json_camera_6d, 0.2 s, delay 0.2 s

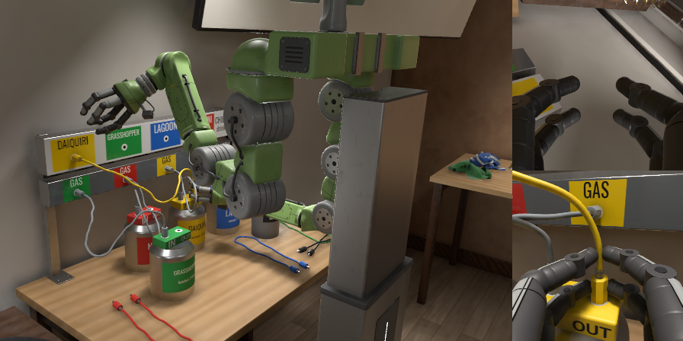R -223 60 1695, -92 -20 34, 38 -28 88, 2, tips 18 -6 146, 18 12 149, -18 15 146, -18 -12 145. L -421 -129 1233, -80 58 -15, -11 -38 -92, 34, tips 19 25 147, 18 -25 147, -18 -25 146, -18 25 146. Base. Camera 767, 4 -96 -28
{"right": {"position": [-0.223, 0.060, 1.695], "rotation": [0.083, -0.937, -0.339, 0.383, -0.284, 0.879], "gripper": 0.002, "thumb": [0.018, -0.006, 0.146], "index": [0.018, 0.012, 0.149], "middle": [-0.018, 0.015, 0.146], "ring": [-0.018, -0.012, 0.145]}, "left": {"position": [-0.421, -0.129, 1.233], "rotation": [0.593, 0.719, -0.362, -0.106, -0.376, -0.920], "gripper": 0.034, "thumb": [0.019, 0.025, 0.147], "index": [0.018, -0.025, 0.147], "middle": [-0.018, -0.025, 0.146], "ring": [-0.018, 0.025, 0.146]}, "base": [0.000, 0.000, 0.000]}

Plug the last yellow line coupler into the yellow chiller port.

{"right": {"position": [-0.223, 0.065, 1.698], "rotation": [0.076, -0.940, -0.333, 0.384, -0.280, 0.880], "gripper": 0.030, "thumb": [0.018, -0.023, 0.147], "index": [0.018, 0.022, 0.146], "middle": [-0.018, 0.021, 0.146], "ring": [-0.018, -0.022, 0.146]}, "left": {"position": [-0.422, -0.129, 1.234], "rotation": [0.593, 0.719, -0.363, -0.106, -0.377, -0.920], "gripper": 0.034, "thumb": [0.019, 0.026, 0.147], "index": [0.018, -0.025, 0.147], "middle": [-0.018, -0.025, 0.146], "ring": [-0.018, 0.025, 0.146]}, "base": [0.000, 0.000, 0.000]}
